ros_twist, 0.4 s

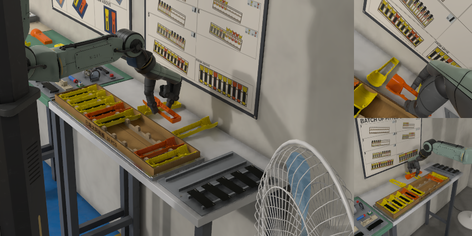R 443 -206 76, -2 -3 -100, 83 -55 0, 16, tips 19 31 148, 21 79 150, 9 54 76, -13 52 68. Base. Camera -1048 -806 870, 83 31 -46, 36 -93 2

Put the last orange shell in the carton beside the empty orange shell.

twist: {linear: {x: -0.057, y: -0.002, z: -0.001}, angular: {x: -0.02, y: 0.02, z: -0.95}}
gripper: {position: 0.001}
thumb: {thumb_x: 0.000, thumb_y: 0.000, thumb_z: 0.000}
index: {index_x: 0.000, index_y: 0.000, index_z: 0.000}
middle: {middle_x: 0.000, middle_y: 0.000, middle_z: 0.000}
ring: {ring_x: 0.000, ring_y: 0.000, ring_z: 0.000}
cmd_vel: {linear: {x: 0.000, y: 0.000}, angular: {z: 0.000}}
